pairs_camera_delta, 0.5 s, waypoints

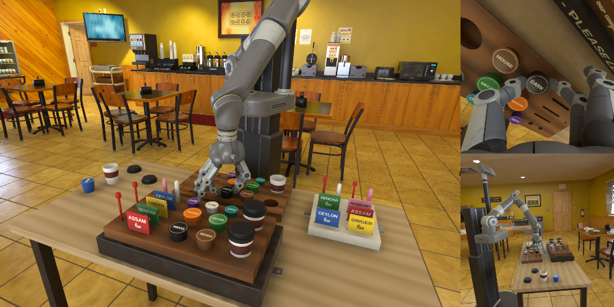R -11 118 881, -1 94 35, -96 9 -26, 38, tips 0 -32 176, 30 96 175, 0 29 178, -30 97 176. Base. Camera 478, 1 -93 -36

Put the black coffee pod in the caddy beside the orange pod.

position x=+0 y=+2 z=+1 rotation rx=+0.0 ry=-0.1 rz=+0.0 grip=+13 thumb thumb_x=+0 thumb_y=-6 thumb_z=+0 index index_x=+0 index_y=+16 index_z=-9 middle middle_x=+0 middle_y=+6 middle_z=+0 ring ring_x=+0 ring_y=+17 ring_z=-11 | base forward=+0 left=+0 turn_left=+0.0
